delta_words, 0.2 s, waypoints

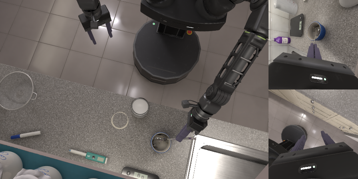R -139 809 416, 7 98 -16, -90 0 -43, 66. L 197 891 -12, -40 70 -59, 28 70 65, 2. Camera 968, 0 98 22, 100 0 0

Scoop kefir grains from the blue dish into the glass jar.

R right 0 tipaway 0 L right 2 down 1 near 5 cw 8 tipleft 1 close 2
